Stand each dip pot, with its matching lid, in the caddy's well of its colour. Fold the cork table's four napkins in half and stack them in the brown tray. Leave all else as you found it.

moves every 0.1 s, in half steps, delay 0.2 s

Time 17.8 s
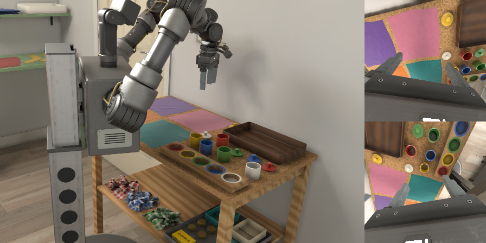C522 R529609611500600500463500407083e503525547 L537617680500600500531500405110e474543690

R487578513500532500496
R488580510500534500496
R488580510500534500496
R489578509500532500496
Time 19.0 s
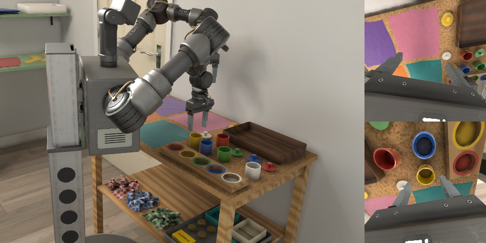C522 R524656616500600500425500434071e525550562 L537618680500600500531500405110e474542690

hold
R500500500
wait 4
R500512497
R500526497
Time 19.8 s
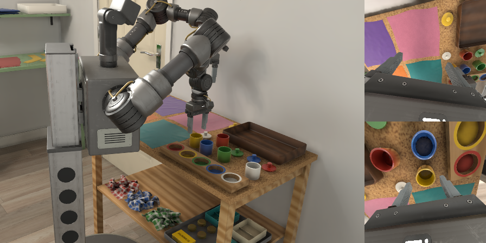C522 R524658616500600500425500434071e526551563 L537617680500600500531500405110e474542690

R500542497
R500548500
R500544500e524540506
R500532500e523536502
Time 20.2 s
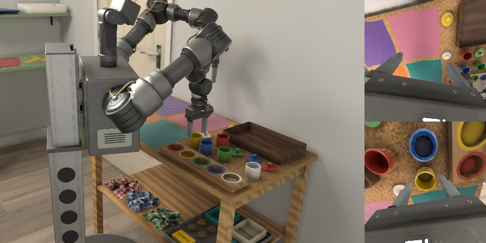C522 R524664615500600500425500434071e527554564 L537617680500600500531500405110e474542690

R500518500
hold
hold
hold
